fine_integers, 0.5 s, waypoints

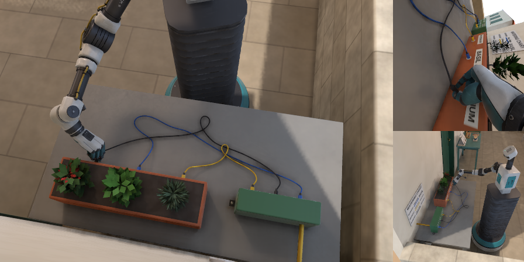R 503 -529 858, 50 -21 -84, 39 92 0, 1, tips 15 36 124, 16 60 126, 7 44 66, -10 42 58, -22 41 53. Base. Camera 924 -144 2075, -36 2 -93, 16 99 -4
50303,-52947,85810,5191,25263,-1473,133,1510,3568,12449,1567,6016,12600,674,4387,6564,-974,4185,5847,-2150,4091,5299,0,0,0

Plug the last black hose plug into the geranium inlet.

50601,-53140,85755,5193,25264,-1472,46,1571,4139,12301,1604,5437,12362,592,4422,6539,-983,4183,5851,-2121,4092,5306,13,-8,1
